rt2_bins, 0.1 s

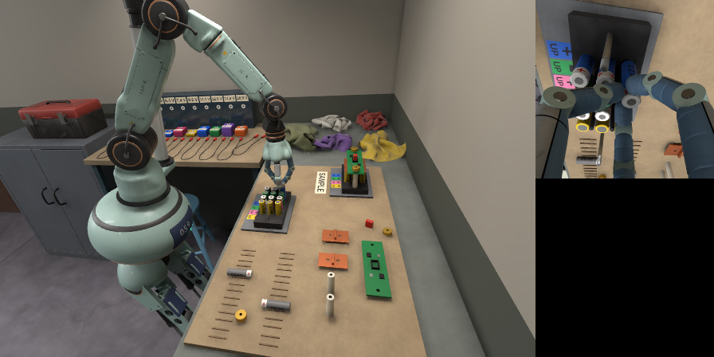R 395 100 956, 3 -8 -100, 92 -39 6, 10, tips 0 -9 143, 14 2 144, -15 7 145. Base. Camera 570 -714 1455, -22 84 -50, 97 20 -9

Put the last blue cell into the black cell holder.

0 128 128 127 128 128 129 255 128 128 128 128 128 128 128 128 128 128 128 128
